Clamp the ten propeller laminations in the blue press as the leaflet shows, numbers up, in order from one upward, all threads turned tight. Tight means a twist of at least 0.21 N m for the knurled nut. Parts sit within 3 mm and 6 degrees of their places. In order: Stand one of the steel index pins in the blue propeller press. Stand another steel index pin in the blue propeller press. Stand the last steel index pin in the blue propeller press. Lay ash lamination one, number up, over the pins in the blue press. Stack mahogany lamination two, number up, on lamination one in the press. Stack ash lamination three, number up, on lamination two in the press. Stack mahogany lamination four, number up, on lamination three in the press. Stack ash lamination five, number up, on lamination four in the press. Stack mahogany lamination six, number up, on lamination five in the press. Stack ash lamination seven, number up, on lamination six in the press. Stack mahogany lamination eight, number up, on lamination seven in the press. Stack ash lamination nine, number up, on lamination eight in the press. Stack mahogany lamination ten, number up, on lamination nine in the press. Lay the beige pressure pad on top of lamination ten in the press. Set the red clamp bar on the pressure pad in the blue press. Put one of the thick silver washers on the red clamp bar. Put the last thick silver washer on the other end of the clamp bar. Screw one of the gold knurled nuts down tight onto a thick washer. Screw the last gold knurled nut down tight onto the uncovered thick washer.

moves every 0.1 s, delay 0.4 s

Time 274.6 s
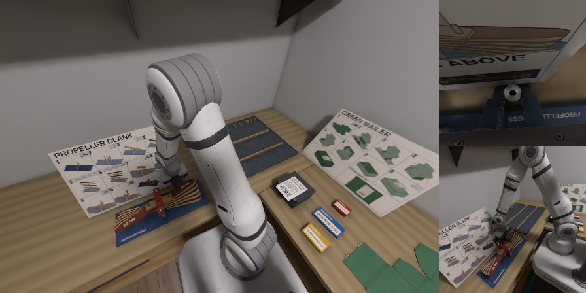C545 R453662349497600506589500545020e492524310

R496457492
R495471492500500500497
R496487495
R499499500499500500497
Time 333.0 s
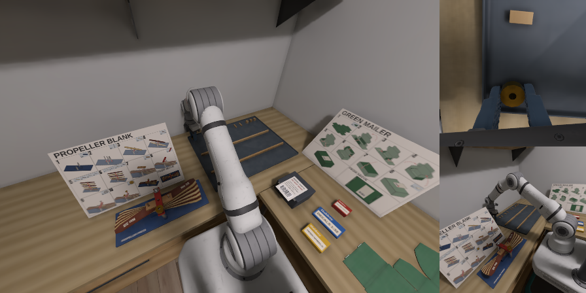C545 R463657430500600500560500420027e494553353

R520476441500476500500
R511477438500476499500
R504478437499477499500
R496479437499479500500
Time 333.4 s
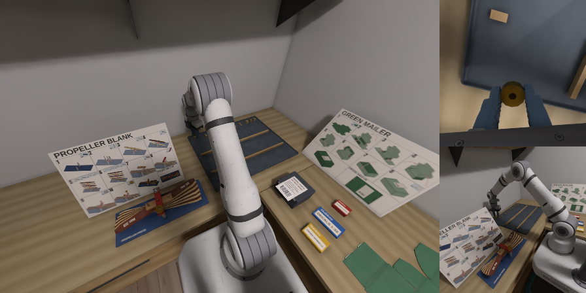C545 R471644416500600501578501437027e502536338

R489481437499480500500
R481484438500479500500
R474488440500478500500
R469491442499478500500
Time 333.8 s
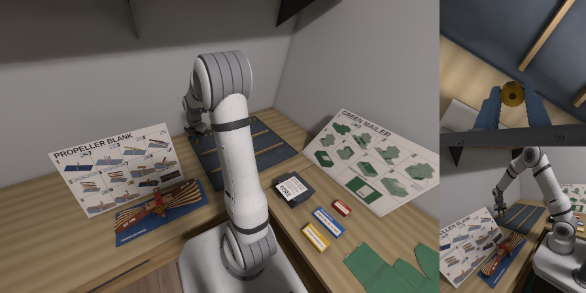C545 R475635392500600501594501465027e507523318

R464493444499479500500
R460494445499479500500
R459494446499479501500
R458495447499479501500
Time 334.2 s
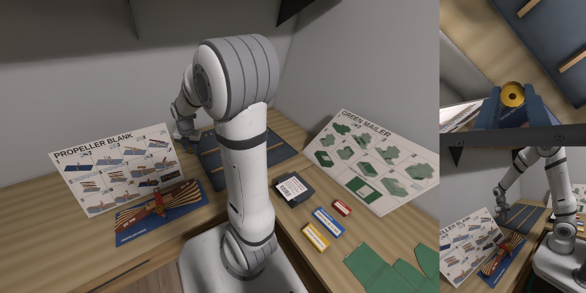C545 R467629367499600502600501494027e510517301

R458497450499480501500
R463505457500483500500
R472514467499487500500
R483520481499492501500
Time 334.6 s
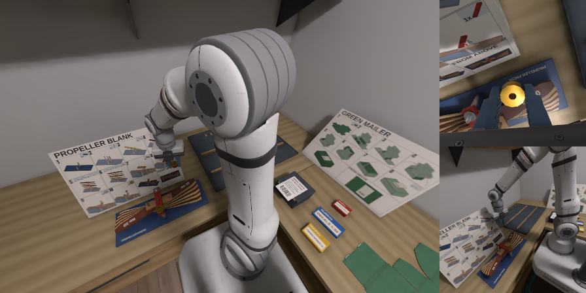C545 R450627343499600501597501526027e509516293

R492520492
R497513498
R499505499
hold
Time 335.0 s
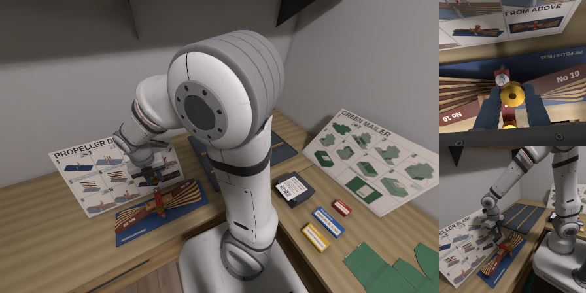C545 R439631330499600501590501544027e504517292

hold
hold
R500501500
R500503500
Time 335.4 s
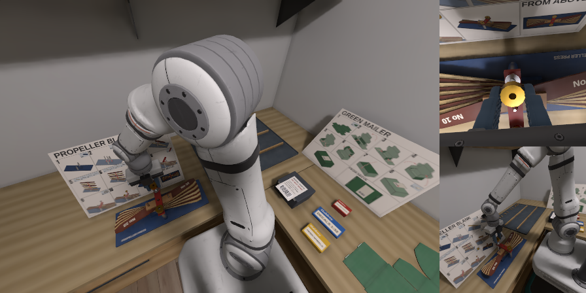C545 R438634329498600500590502544027e502517292

R500505500
R500506500
R500506500
R500505500
R500505500
R500505500
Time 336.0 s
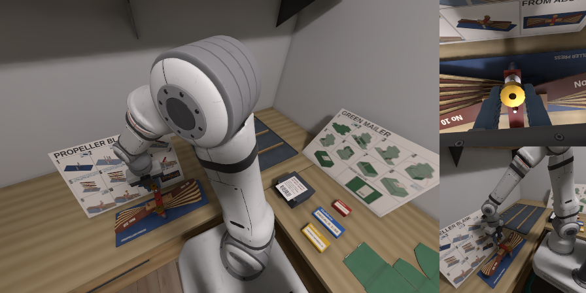C545 R438636329498600500590502544027e501518293

R501506500
R501505500
R501504500
R500499500
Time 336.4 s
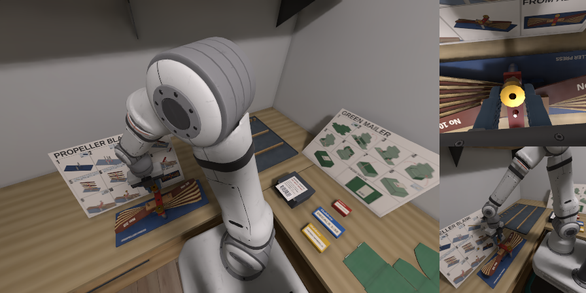C545 R438638329498600500590502544027e499518294

R501499500
hold
hold
hold
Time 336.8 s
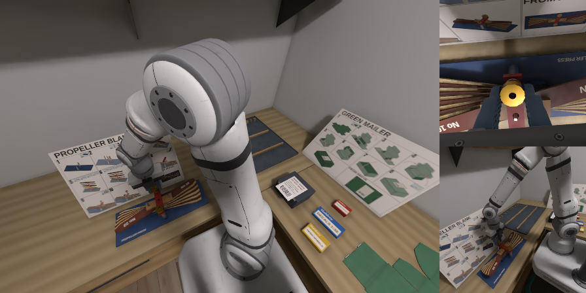C545 R437639329498600500590502545027e498518294

hold
R501500500500521500500
R500500500500542500500
R500500500499554500500
R500500500499555500500
R500500500499556500500
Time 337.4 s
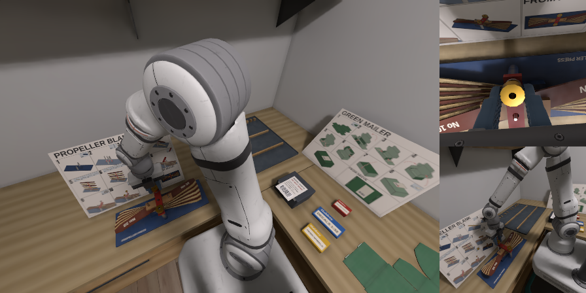C545 R438639329498600500593502537027e499518294

R500500501499556500500
R500500501499555500500
R500500501499555500500
R500500500499555500500
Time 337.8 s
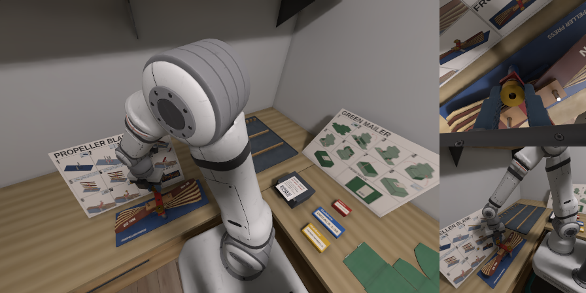C545 R437639329498600501596502473027e498518294

R500500501499555500500
R500500501499555500500
R500500501499551500500
R500500501499534501500
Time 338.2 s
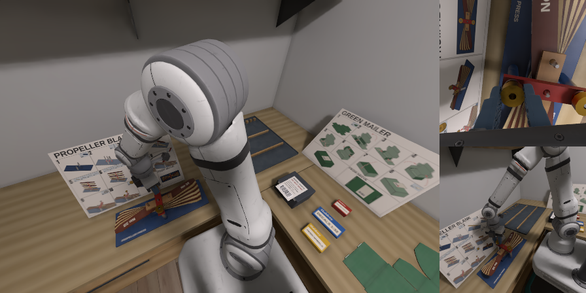C545 R437639329498600501551501414026e498519295

hold
hold
hold
R500500500499500500510
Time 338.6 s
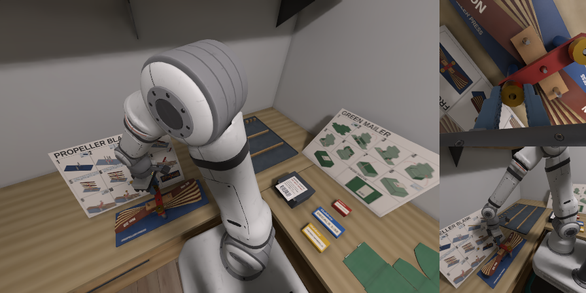C545 R437639330499600501479501402026e498519295

hold
hold
hold
hold
hold
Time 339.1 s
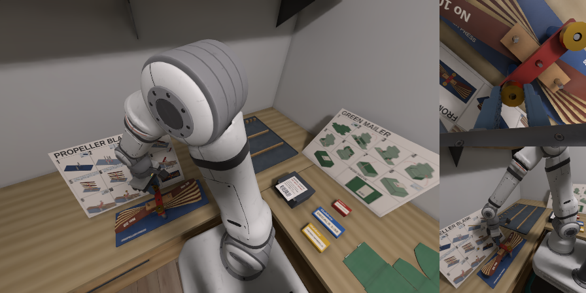C545 R437640330499600501476500403030e498519295

R500500500500487500500
R500500500501464500500
R500500500501446500500
R501499500501439500500
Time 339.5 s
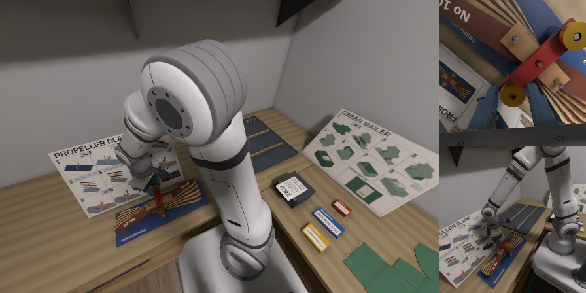C545 R437640330499600500476500403036e498519295

R501499500501438500500
R500500500501438500500
R500500500501438500500
R500500500500438500500
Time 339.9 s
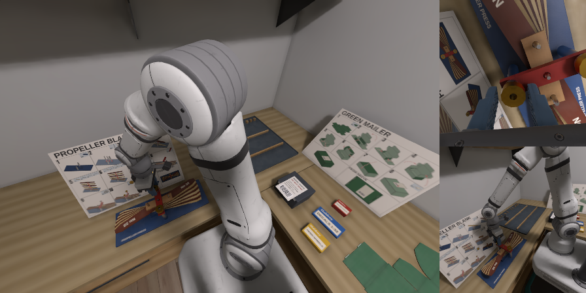C545 R437639330499600501547501412036e498519295

R500499500501438500500
R500500500501438500500
R500500500501438499500
R501500500501438499500
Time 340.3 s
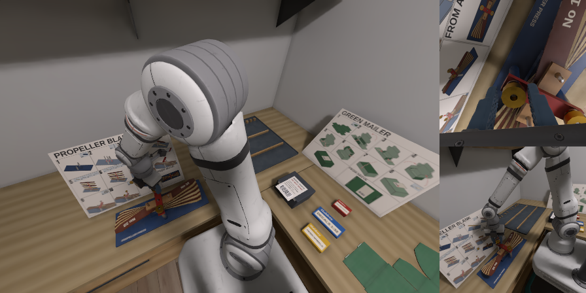C545 R437640330498600501595502468036e498519295

R500500500501438500500
R500500500501438500500
R500500500501438500500
R500500500501438500500
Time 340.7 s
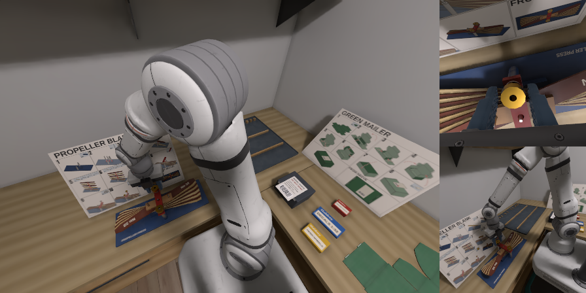C545 R437640330499600501586501550036e498519295

R501499500501438500500
R501499500501438499500
R500500500501438499500
R499500500501438500500
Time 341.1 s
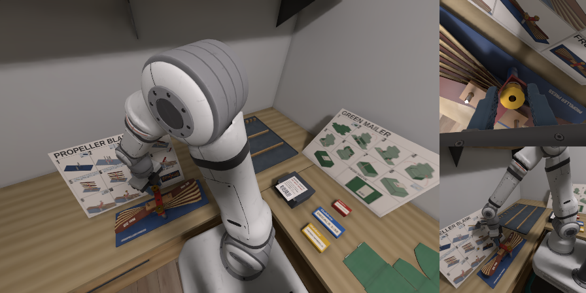C545 R437640330498600501518500598036e498519295

R500500500501438500500
R501500500501438500500
R500500500501451500464
R500500500500474500500
